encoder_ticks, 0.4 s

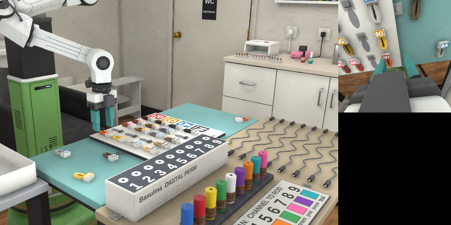R joints 86 83 -138 139 47 -67 65, 588 -136 62, 0 0 -100, 1 -100 0, 50. Torso joints 531. Base. Camera 1502 -888 494, -60 73 -31, 77 64 2
3025,2994,483,3626,2579,1287,2783,50,531,0,0,2048

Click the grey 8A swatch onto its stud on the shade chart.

3112,3054,520,3538,2686,1372,2561,50,532,0,0,2048
